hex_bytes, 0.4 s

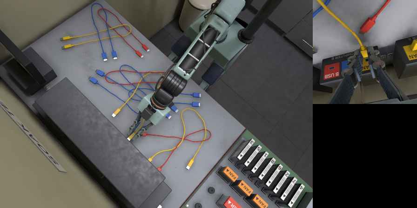R 19 913 188, -42 80 -43, 72 0 -70, 13. Base. Camera 1786, 11 94 32, 99 -12 0

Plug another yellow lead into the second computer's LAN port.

7B580B8388047E47FDFFF800800800
